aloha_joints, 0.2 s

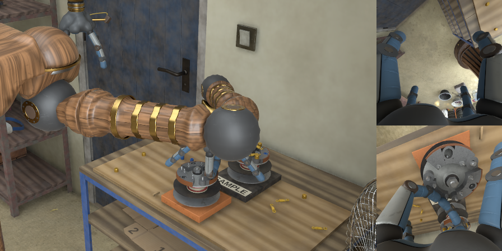R joints 91 95 -98 129 86 -76 23, 489 -472 119, 9 2 -100, 97 24 9, 1, tips 0 -10 156, 142 0 161, 0 11 158, -141 0 162. L joints 44 101 -79 102 -77 98 -30, 664 188 312, 0 0 -100, 0 -100 0, 195, tips 0 110 179, 110 0 179, 0 -110 179, -110 0 179. Torso joints 301. Camera -688 -1043 900, 79 44 -43, 50 -87 2
[0.776, 1.758, -1.384, 1.784, -1.347, 1.711, -0.529, 1.00, 0.000, 0.110, 0.179, 0.110, 0.000, 0.179, 0.000, -0.110, 0.179, -0.110, 0.000, 0.179, 1.595, 1.658, -1.717, 2.244, 1.503, -1.318, 0.409, 0.00, 0.000, -0.010, 0.156, 0.142, 0.000, 0.161, 0.000, 0.011, 0.158, -0.141, 0.000, 0.162, 0.301]

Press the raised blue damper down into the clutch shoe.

[0.773, 1.760, -1.383, 1.780, -1.346, 1.713, -0.530, 1.00, 0.000, 0.110, 0.179, 0.110, 0.000, 0.179, 0.000, -0.110, 0.179, -0.110, 0.000, 0.179, 1.599, 1.644, -1.732, 2.246, 1.479, -1.301, 0.412, 0.00, 0.000, -0.010, 0.159, 0.134, 0.000, 0.168, 0.000, 0.006, 0.155, -0.135, 0.000, 0.166, 0.300]
